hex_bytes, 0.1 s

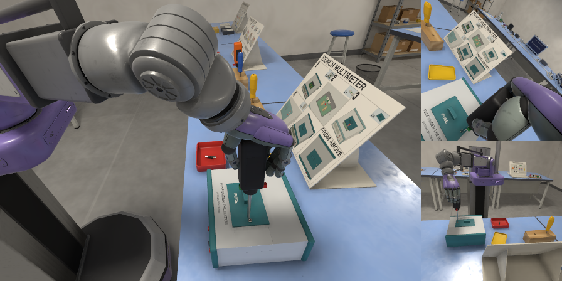R 55 258 266, -2 100 1, 92 2 38, 33, tips 29 22 121, 18 72 123, 3 67 122, -12 62 119, -28 66 108. Camera 517, -4 61 79, 100 7 0

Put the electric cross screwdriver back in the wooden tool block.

8067FD808800800800CDE7F0804802800800800800800800800800800800800800
